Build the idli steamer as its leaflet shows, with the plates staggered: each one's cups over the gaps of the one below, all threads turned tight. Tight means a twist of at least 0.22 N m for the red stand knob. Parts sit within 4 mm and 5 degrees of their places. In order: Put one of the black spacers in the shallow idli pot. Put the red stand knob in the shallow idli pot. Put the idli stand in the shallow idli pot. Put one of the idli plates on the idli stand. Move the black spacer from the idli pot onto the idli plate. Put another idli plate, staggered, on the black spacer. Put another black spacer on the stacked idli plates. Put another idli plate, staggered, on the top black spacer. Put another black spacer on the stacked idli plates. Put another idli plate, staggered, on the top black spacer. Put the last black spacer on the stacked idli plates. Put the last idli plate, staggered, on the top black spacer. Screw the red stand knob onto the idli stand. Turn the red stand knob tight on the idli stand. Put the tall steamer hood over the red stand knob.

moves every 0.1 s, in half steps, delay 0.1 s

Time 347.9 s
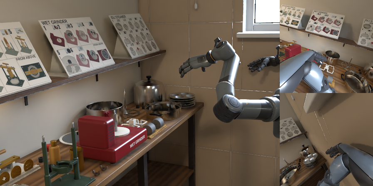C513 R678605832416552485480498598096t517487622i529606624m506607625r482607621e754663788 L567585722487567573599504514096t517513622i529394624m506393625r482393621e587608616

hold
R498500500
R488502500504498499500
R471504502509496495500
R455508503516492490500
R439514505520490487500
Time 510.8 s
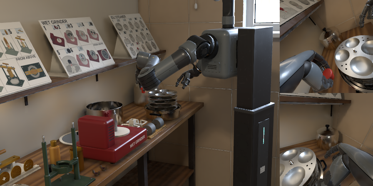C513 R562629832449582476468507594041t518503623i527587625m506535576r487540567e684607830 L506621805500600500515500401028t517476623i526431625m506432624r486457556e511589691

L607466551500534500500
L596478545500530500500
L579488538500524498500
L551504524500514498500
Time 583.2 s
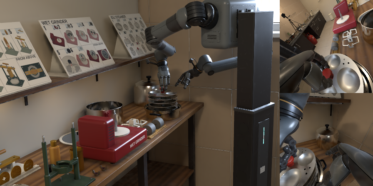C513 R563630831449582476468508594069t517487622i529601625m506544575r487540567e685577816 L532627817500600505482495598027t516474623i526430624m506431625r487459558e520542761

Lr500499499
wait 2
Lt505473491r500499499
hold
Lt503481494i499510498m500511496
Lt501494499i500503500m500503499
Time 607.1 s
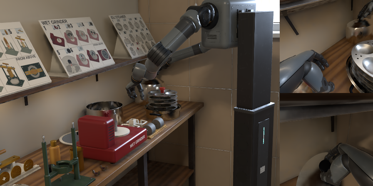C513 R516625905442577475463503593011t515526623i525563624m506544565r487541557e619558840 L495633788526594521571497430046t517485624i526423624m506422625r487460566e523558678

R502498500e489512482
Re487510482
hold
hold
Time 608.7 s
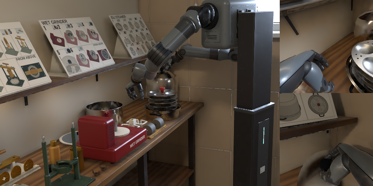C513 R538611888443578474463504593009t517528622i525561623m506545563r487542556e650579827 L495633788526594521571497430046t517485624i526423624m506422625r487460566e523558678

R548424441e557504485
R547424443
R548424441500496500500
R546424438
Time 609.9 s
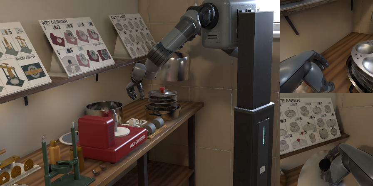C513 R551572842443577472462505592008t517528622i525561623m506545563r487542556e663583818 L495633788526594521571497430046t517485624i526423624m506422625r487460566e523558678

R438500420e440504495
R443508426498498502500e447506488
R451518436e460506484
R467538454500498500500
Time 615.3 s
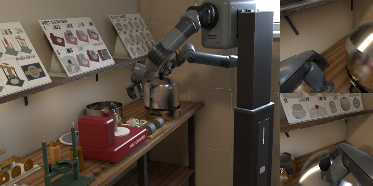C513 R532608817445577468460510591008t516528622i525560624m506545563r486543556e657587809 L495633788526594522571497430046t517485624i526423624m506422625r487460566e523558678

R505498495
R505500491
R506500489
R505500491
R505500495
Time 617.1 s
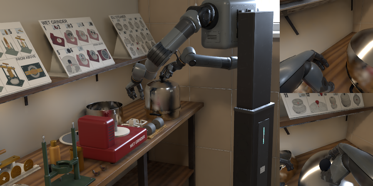C513 R533613815445577467460510591008t516528622i525560624m506545563r486543556e659588806 L495633788526594522571497430046t517485624i526423624m506422625r487460566e523558678

R502502500e501498506
hold
hold
hold
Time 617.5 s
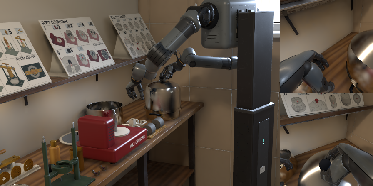C513 R533614815445577467460510591008t517528623i525560624m506545563r486543556e659588807 L495633788526594522571497430046t517485624i526423624m506422625r487460566e523558678

hold
R499498504
R499500508
R499500508
R499502508
R499502508t502514496
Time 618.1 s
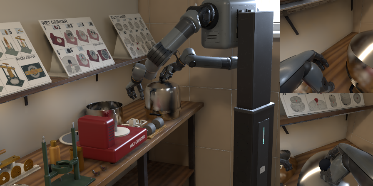C513 R533615816445577467460510591009t518527623i525560624m506545563r486543556e659588807 L495633788526594522571497430046t517485624i526423624m506422625r487460566e523558678

R499500508
R499500506
R499500504
hold
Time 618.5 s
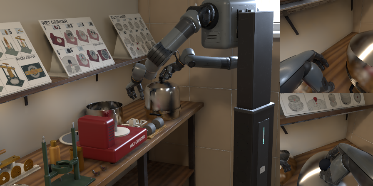C513 R532615817445577467460511591009t519528623i525561624m506545563r486543556e658587808 L495633788526594522571497430046t517485624i526423624m506422625r487460566e523558678

hold
R500500498t500510498i499491497
Rt500504499i500497499
Rt500499500i500501500
R500500500500500500500t500498500
Rt500497500i500501500
Rt500497500i500502500
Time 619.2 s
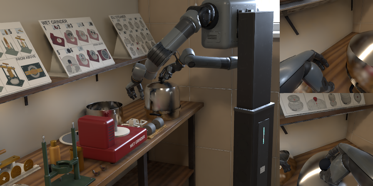C513 R532615817445577467460511591011t518526623i525562624m506545563r486543556e658587808 L495633788526594522571497430046t517485624i526423624m506422625r487460566e523558678

Rt500494500i501508500m500500502r500499502
Rt499488501i501517501m500499506r500499505
Rt499487501i502520501m500500506r500499505
Ri501513501m500500506r500499505
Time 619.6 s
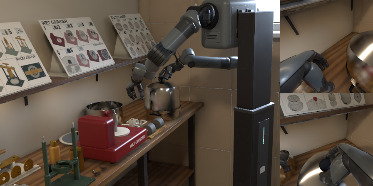C513 R532615818445577467460511591021t518520623i526570624m506545565r487542558e658587808 L495633788526594522571497430046t517485624i526423624m506422625r487460566e523558678

Rm500500506r500499505
Rr500499504
Ri500499500m500499504r500499503
hold
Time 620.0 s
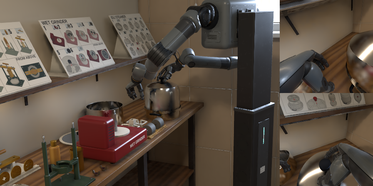C513 R532615818445577467460511591036t517511624i527583625m506544573r487541565e658587808 L495633788526594522571497430046t517485624i526423624m506422625r487460566e523558678

R502498500m500500501r500500501
R508490503r500500501
R515480508
R524470514
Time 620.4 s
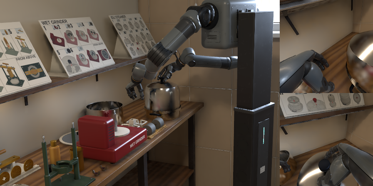C513 R533614818445577467460511591036t517510624i527582625m506544575r487540566e659587808 L495633788526594522571497430046t517485624i526423624m506422625r487460566e523558678

R530458517
R528446516e521492519
R524440514e515490523
R520432513e507492521
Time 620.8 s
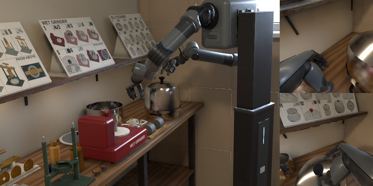C513 R539604821445577467460511591036t517510624i527582625m506544575r487540567e663586811 L495633788526594522571497430046t517485624i526423624m506422625r487460566e523558678

R517430511e499494518
R511446506e496496516
R508466503
R504484501
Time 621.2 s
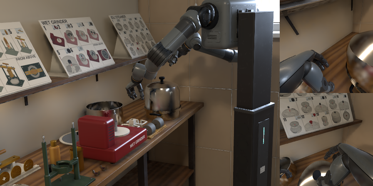C513 R542591824445577467460511591036t517510624i527582625m506544575r487540567e664585815 L495633788526594522571497430046t517485624i526423624m506422625r487460566e523558678

hold
hold
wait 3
R498500502
hold
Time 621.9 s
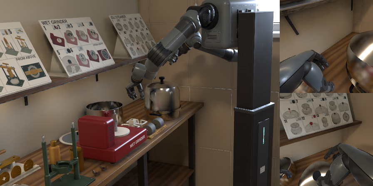C513 R542590824445577467460511591036t517510624i527582625m506544575r487540567e663584815 L495633788526594522571497430046t517485624i526423624m506422625r487460566e523558678

hold
hold
hold
hold
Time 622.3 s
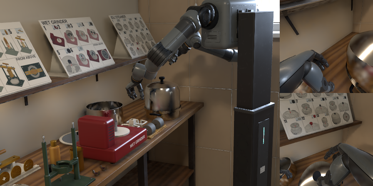C513 R542590824445577467460511591036t517510624i527582625m506544575r487540567e663584815 L495633788526594522571497430046t517485624i526423624m506422625r487460566e523558678

hold
hold
hold
hold
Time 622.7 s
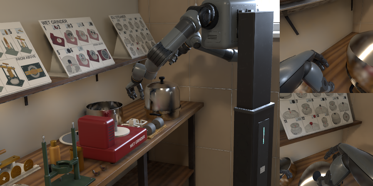C513 R542590824445577467460511591036t517510624i527582625m506544575r487540567e663584815 L495633788526594522571497430046t517485624i526423624m506422625r487460566e523558678

hold
hold
hold
hold
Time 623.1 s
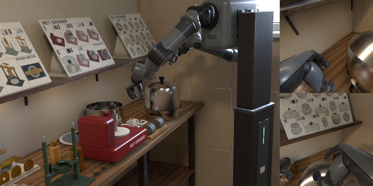C513 R542590824445577467460511591036t517510624i527582625m506544575r487540567e663584815 L495633788526594522571497430046t517485624i526423624m506422625r487460566e523558678

done
